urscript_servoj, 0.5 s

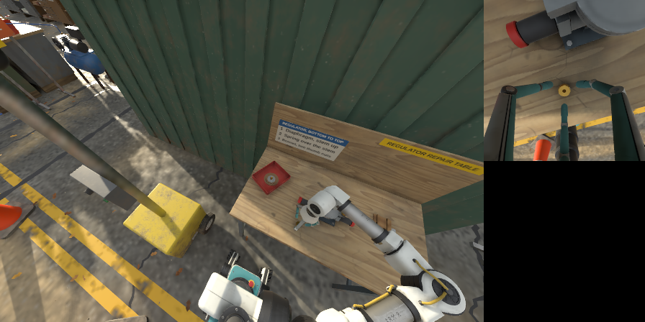R joints 101 52 -97 113 -87 87 22, 453 -162 35, 0 0 -100, -78 -62 0, 56, tips 0 -34 200, 30 17 199, -30 17 200. Torso joints 293. Base. Camera 115 23 948, 52 25 -82, 42 -91 -1
servoj([1.7641, 0.9031, -1.6881, 1.9699, -1.5225, 1.5187, 0.3867])
rq_move(173)
set_thumb([0.000, -0.034, 0.200])
set_index([0.030, 0.017, 0.199])
set_middle([-0.030, 0.017, 0.200])
set_torso([0.293])
set_base([0.000, 0.000, 0.0000])

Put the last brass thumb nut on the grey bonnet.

servoj([1.7347, 0.9034, -1.6995, 1.9717, -1.5531, 1.4937, 0.3899])
rq_move(218)
set_thumb([0.000, -0.018, 0.200])
set_index([0.018, 0.010, 0.199])
set_middle([-0.017, 0.010, 0.200])
set_base([0.000, 0.000, -0.0001])
